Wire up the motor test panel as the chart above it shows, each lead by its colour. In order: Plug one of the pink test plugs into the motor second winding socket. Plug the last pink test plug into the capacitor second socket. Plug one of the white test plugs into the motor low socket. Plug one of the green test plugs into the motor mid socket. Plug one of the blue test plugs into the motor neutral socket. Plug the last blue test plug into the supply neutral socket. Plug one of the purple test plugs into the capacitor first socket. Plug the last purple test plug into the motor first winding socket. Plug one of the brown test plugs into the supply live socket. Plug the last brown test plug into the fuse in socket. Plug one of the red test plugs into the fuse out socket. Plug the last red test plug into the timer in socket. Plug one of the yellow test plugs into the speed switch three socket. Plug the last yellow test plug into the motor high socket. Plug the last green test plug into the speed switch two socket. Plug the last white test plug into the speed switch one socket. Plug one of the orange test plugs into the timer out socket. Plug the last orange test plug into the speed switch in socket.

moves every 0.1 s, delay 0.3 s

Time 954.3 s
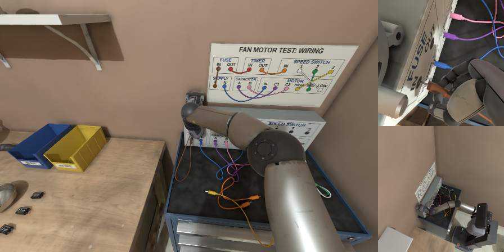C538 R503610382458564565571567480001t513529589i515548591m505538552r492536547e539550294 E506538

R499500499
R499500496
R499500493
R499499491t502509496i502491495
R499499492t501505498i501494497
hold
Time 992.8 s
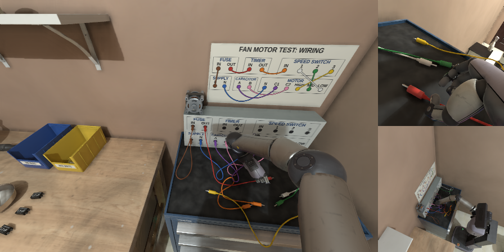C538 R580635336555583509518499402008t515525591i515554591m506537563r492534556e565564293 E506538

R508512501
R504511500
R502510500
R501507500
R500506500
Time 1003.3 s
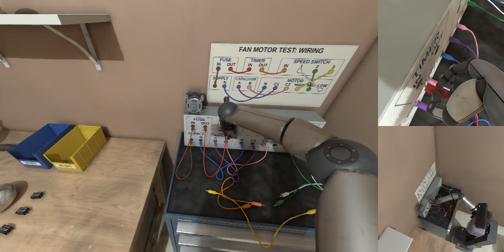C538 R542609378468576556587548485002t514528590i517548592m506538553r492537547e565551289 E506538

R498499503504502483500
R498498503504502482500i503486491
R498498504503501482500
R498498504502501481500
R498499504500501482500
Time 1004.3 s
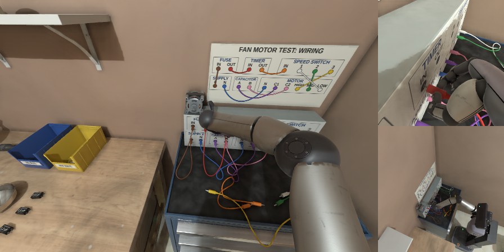C538 R543608380503579561598508484002t514528590i515548593m506538553r492537547e550550294 E506538

hold
hold
R500499504500500505500t504517490i504483488
R500499506501500510500t504518490i504482487
R501499507502500516500
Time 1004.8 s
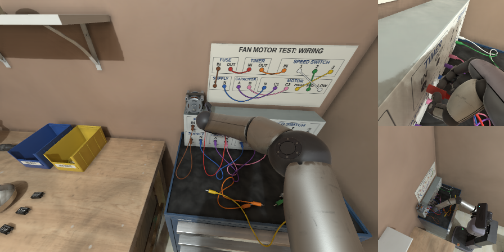C538 R543608380506579561599505484002t514528590i515548593m506538553r492537547e549550294 E506538

R500499507502500519500
R501500507502500521500
R500500507502500521500
R500500507502500521500
R500500506502500518500
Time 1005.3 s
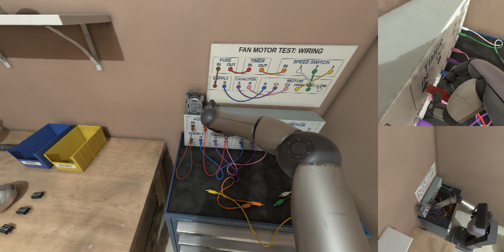C538 R543608381493578562596522484002t514529590i515548593m506538553r492537547e556550293 E506538

R500500507501499507500
R499500507500499493500
R498500507499500483500
R497500508498500478500
R497500506498500476500t503519489i504481486
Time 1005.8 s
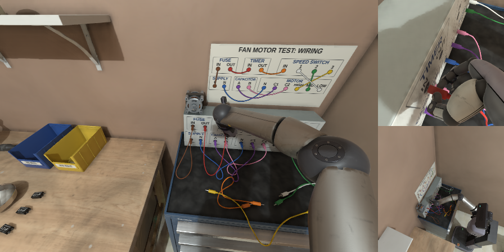C538 R542608381476573564589543485002t514529590i515548593m506538553r492537547e561551292 E506538

R498499505498500477500
R498500505499500483500
hold
hold
hold
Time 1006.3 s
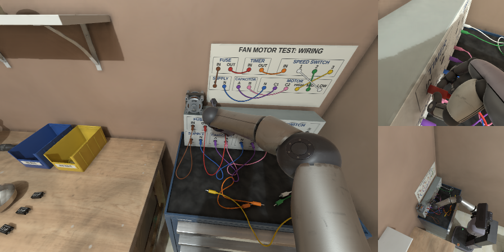C538 R543608382499579562598514484001t514529590i515548593m506538553r492537547e550552295 E506538

R499500500t503514493i503485490
R498500495t501505498i501494497
R498499493t500499500i500501500
R498496492t500498500i500502500
R498491492t499496500i499504500
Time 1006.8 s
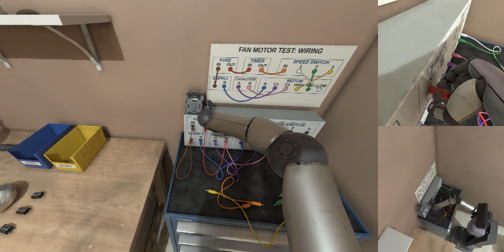C538 R543608382503579562598509484001t514529590i515548593m506538553r492537547e550551294 E506538

R498485490500501500500t499495500i499504500
R501483482500504500500t500497500i499505499m500499504r500498504
R506484472499509500500t501499500i500503499m500500505r500499504
R516490460499515499500m500500505r500499504
R526498451499519499500m500500505r500499504
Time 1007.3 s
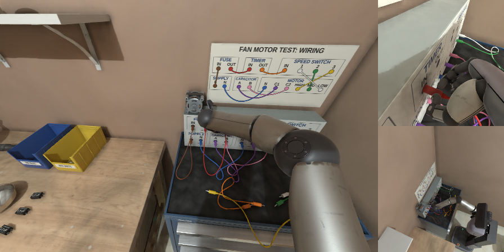C538 R543605378503579561598509484008t513524590i515553593m506538553r492537547e552547291 E506538

R535507447499521499500m499500504r500499504
R540514446499522499500m499499504r500499504
R543518447499522498500
R542519447498523498500
R541520446497523498500
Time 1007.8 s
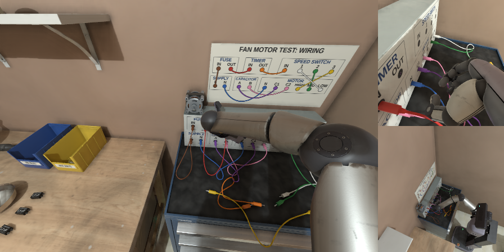C538 R552604361517579559592508462009t514524590i515555592m505537560r492534554e560540285 E506538

R540520445497523497500
R539521445497523497500
R538521445497523498500
R538522445497522499500
R537522445497521500500
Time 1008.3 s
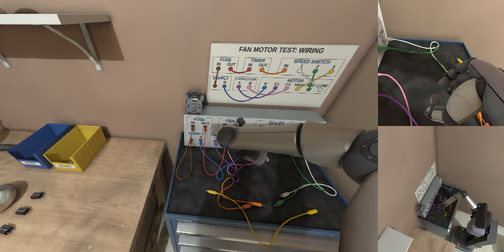C538 R570612338537580548576504435009t514524590i515555592m505536562r492534556e571539279 E506538

R537523445497521501500
R537523446498520501500
R536524451498520501500
R535525458498518501500
R532523471498516501500
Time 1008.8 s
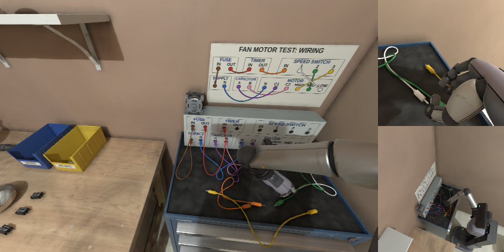C538 R585621317549581533555501416009t514524590i515555592m505536562r492534556e580541273 E506538

R526520483499513501500
R517513493
hold
hold
hold
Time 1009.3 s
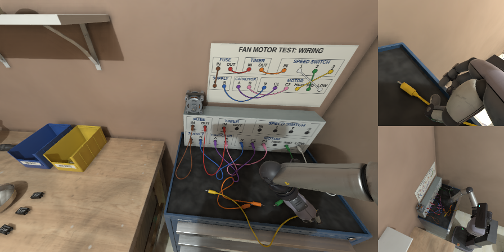C538 R599631301554582518532500405009t514524590i515555592m505536562r492534556e590547267 E506538

hold
R504502502
R510505504
R514508506
R515509506
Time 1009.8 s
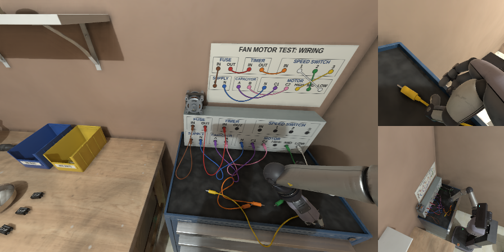C538 R601632300554583517529500404009t514524590i515555592m505536562r492534556e591548267 E506538

R515509506
R515509505
R512510504
R508512502
R504511501
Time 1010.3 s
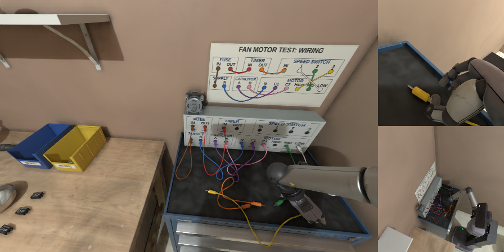C538 R608636303554583516529500404009t514524590i515555592m505536562r492534556e592551268 E506538

R502510501
R501507501
R500506500
R500503500
hold
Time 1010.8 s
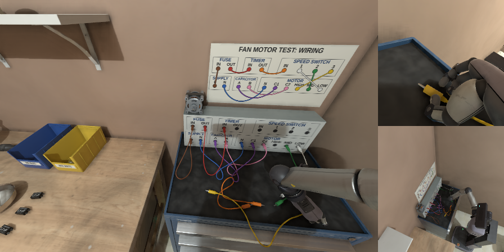C538 R611641304554583516529500404009t514524590i515555592m505536562r492534556e592553269 E506538

hold
hold
hold
Rt500505500i500494499
hold
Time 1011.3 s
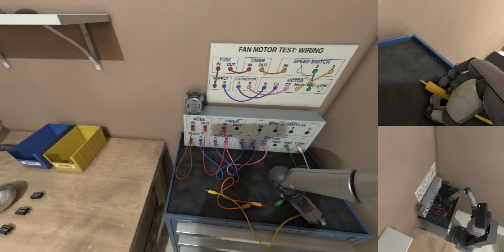C538 R611642304554583517529500404009t514524590i515555592m505536562r492534556e592554270 E506538

hold
Rt500498500i501495500
Rt501502498i501496498m500500499r500500499
Rt501508496i502491495m501500498r500500497
Rt502514493i503487492m501500497
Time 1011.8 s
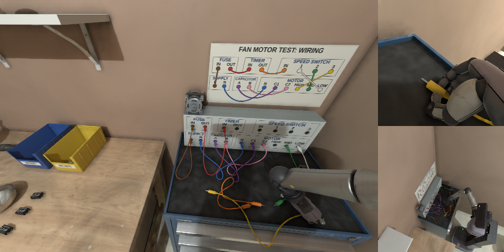C538 R611642304554583517529500404003t514528591i515550592m505536562r492534556e592554270 E506538

Ri502488493m500500497
R499498499m500500497r500500498
R499494499m500500497r500500498
R499490500i502488493r500500498
R499485500m500500497r500500498
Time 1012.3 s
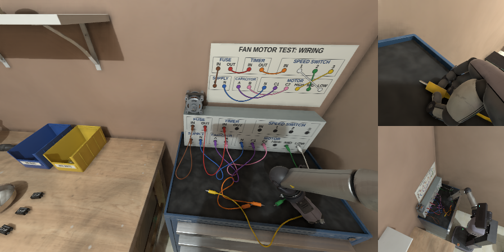C538 R611642304554583517529500404001t515528589i516548591m505536559r492534553e592554270 E506538

R499480500
R499476499m500500498r500500498
R498478499
R498485499
Rm500501499r500501499
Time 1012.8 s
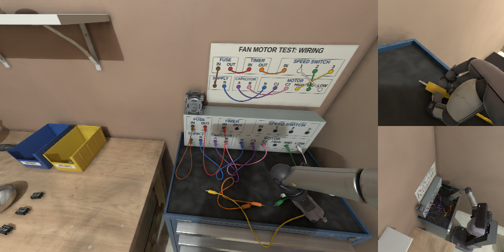C538 R611637304554583517529500404001t515528590i516548591m505536555r492534550e592551267 E506538

hold
hold
Rm500501499r500501499
R499497500500500499500
R498485499504499494500
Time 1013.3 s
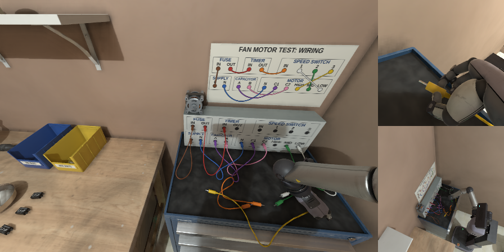C538 R611633304554583517529500404001t515528590i516548591m505537553r492535548e592549266 E506538

R497472499509498489500
R495459499512497484500
R494452499514497482500
R495448500514498480500
R495447501515498480500
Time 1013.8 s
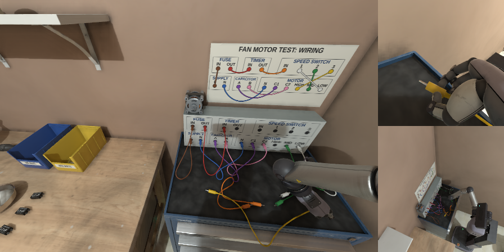C538 R611627304560577522531503405002t515528590i516548591m505538553r492536547e591545263 E506538

R496445503514499479500
R495443505513499479500e479472493
R495441508512499478500e471470497
R495439510512500478500e468470497
R496436514514500479500e462469496
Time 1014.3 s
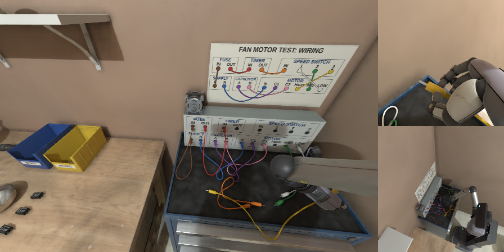C538 R610605305577551538536513408002t515528590i516548591m505538553r492536547e586534258 E506538

R497434517515499482500e465472494
R498433521515498485500e471478492
R499434523515498487500
R501437524512498488500
R502442523509499488500
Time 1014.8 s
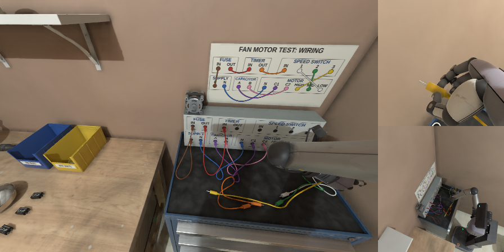C538 R609578311587519545542519411002t515528590i516548591m505538553r492536547e572522256 E506538

R502453519505499489500
R501463514503500490500
R500478508
R500489503
hold
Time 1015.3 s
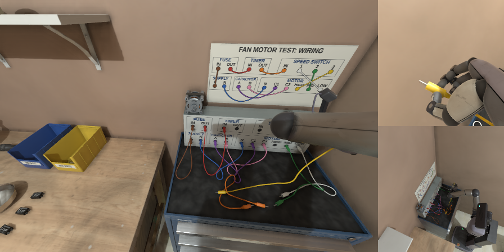C538 R610555320588499548547524415002t515528590i516548591m505538553r492536547e567518255 E506538

hold
hold
hold
hold
hold
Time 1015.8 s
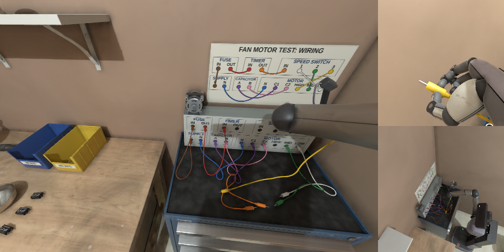C538 R611549322588494548548523415002t515528590i516548591m505538553r492536547e565518256 E506538

hold
hold
hold
hold
hold
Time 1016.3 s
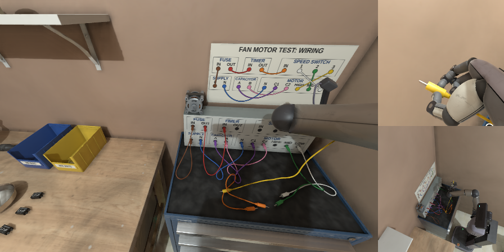C538 R611549322588494548548523415002t515528590i516548591m505538553r492536547e565518256 E506538

hold
hold
hold
hold
hold
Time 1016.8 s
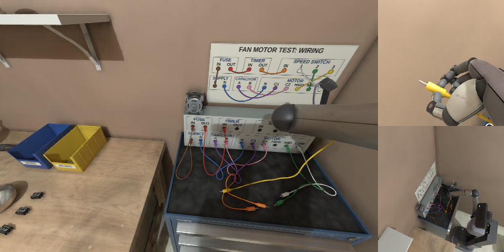C538 R611549322588494548548523415002t515528590i516548591m505538553r492536547e565518256 E506538

hold
R500499500500500499500
R507499501501501497500
R516498503502502495500
R529498505501503493500
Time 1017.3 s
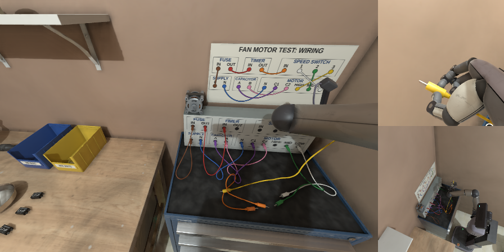C538 R611549322588494548548523415002t515528590i516548591m505538553r492536547e565518256 E506538

R538497506499504492500
R542497507495504494500
R541496507492503497500
R534496506493503500500
R526497505496503501500
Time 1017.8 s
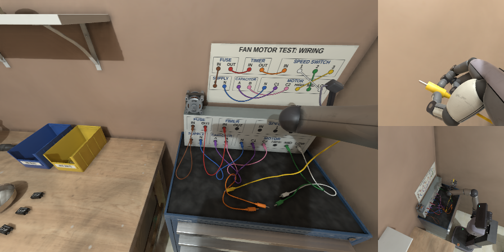C538 R619549323588488545547520414002t515528590i516548591m505538553r492536547e567520259 E506538

R515498503498503501500
hold
hold
hold
hold
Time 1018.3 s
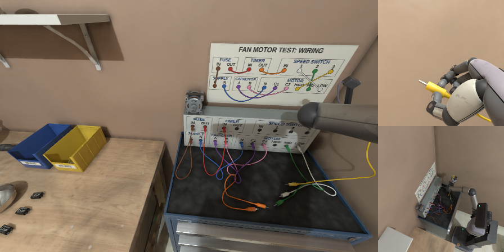C538 R634548326591490541542513410002t515528590i516548591m505538553r492536547e570525263 E506538

hold
hold
hold
R491490501501500502500
R484480504502501503500
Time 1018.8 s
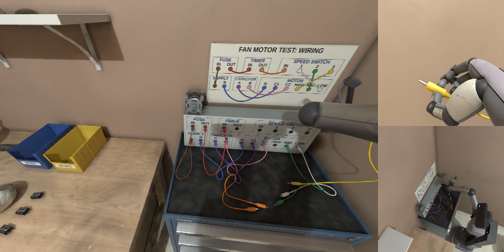C538 R634548326591490541542512410002t515528590i516548591m505538553r492536547e570525263 E506538

R474468507502501504500
R467460509502502505500
R462454510501501504500
R459451510499500503500
R457450510497498501500
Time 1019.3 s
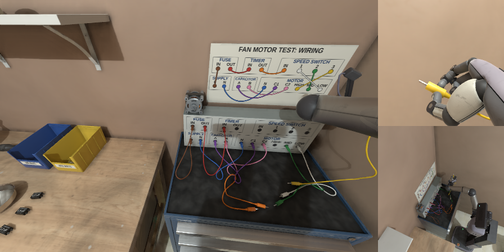C538 R629542327591493540541515410002t514528590i516548591m505538553r492536547e567522263 E506538

R456452510495497499500
R460461508494497497500
R466471506495497496500
R470478505496497495500
R472481504497497494500
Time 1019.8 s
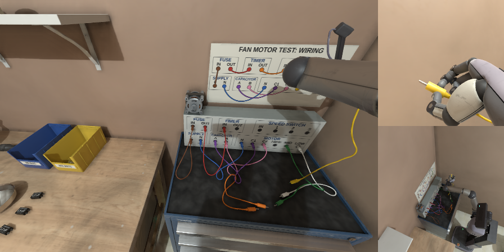C538 R612522332591497541541514410002t514528590i516548591m505538553r492536547e557518263 E506538

R470484504498497494500
R468487503499497495500
R467490503499496495500
R468492503499496496500
R468494503500494499500
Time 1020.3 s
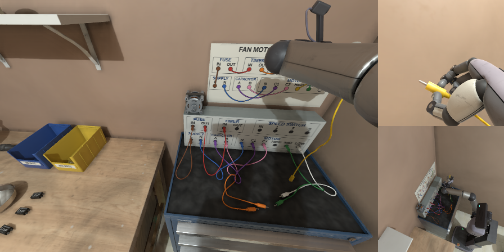C538 R601514334589493545545506411002t514528590i516548591m505538553r492536547e551517263 E506538

R468496503501494503500
R469497502501493506500
R469497502501493507500
R469498502501493507500
R470500502502493506500
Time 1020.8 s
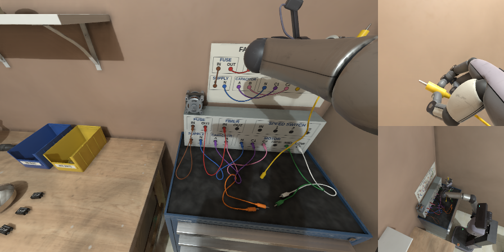C538 R587511336585491552552505415002t514528590i516548591m505538553r492536547e545515261 E506538

R470500502503494505500
R470501501503495505500
R469501501503495505500
R470503501503495505500
R480513501
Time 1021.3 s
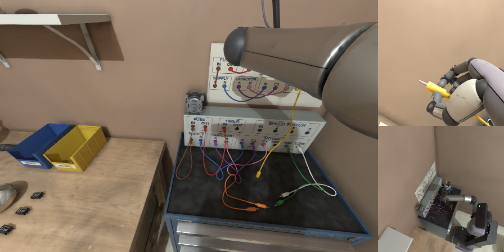C538 R576511338581497559559511420002t514528590i516548591m505538553r492536547e542514260 E506538

R493524501
R511534499
R525539498
R536540495
R544541493
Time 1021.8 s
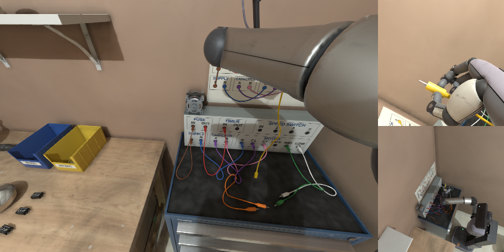C538 R566516339577499563563518424002t514528590i516548591m505538553r492536547e540514260 E506538

R549542492
R550541493
R536530495
R519516497
hold
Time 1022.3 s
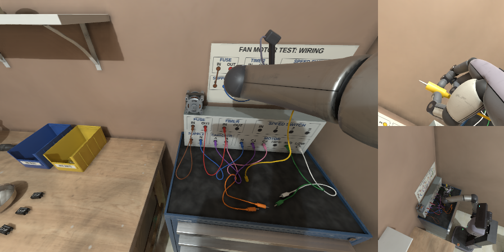C538 R583533336577499563563518424002t514528590i516548591m505538553r492536547e552515258 E506538

hold
hold
R499499500
hold
hold
